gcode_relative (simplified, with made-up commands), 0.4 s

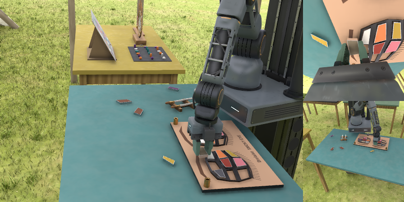R 392 237 854, 0 0 -100, -96 27 0, 27. Base. Camera 1001 1039 1441, -42 -81 -40, -90 44 5

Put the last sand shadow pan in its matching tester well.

G91 G1 X-13.9 Y38.6 Z-9.1 A0.1 B-0.1 C2.7 S0.4
